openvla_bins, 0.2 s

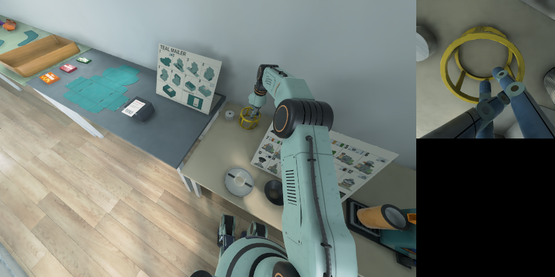R 260 -150 821, 0 54 84, 82 49 -31, 30, tips 0 34 130, 13 13 155, -15 8 156. Base. Camera 1462, 0 -53 -85

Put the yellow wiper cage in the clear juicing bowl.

128 129 128 128 128 128 53 128 128 128 128 128 128 128 128 128 128 128 128
